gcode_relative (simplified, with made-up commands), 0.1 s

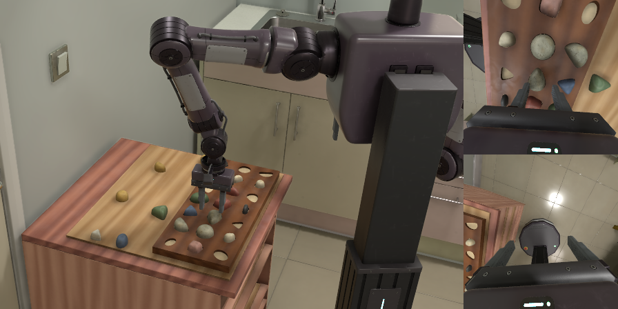R 373 -44 983, 0 0 -100, 0 -100 0, 110. L 169 407 869, 0 0 -100, 32 95 0, 46. Base. Camera -1308 551 1915, 85 -11 -51, -10 -99 5

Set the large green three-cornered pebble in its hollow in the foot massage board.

T2 G91 G1 X6.3 Y22.7 Z1.2 A-0.1 B-0.1 C0.5 S57.7
